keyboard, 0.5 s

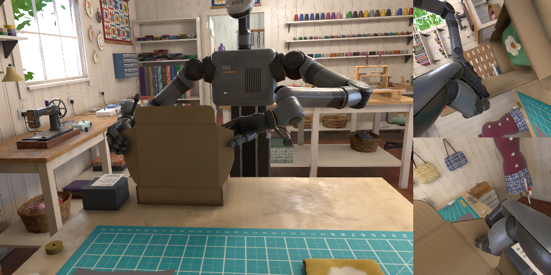R -269 262 1004, 56 47 -69, -78 1 -63, 0, tips 16 35 123, 24 50 124, 6 54 125, -14 61 121. L 58 263 965, -72 35 -60, 63 0 -77, 3, tips 17 -36 123, 24 -53 124, 6 -58 125, -14 -64 121. Base. Camera 470, -1 24 97, 100 4 0

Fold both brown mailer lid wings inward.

R> d4 w7 e10 x1 L> a4 w8 q10 x3
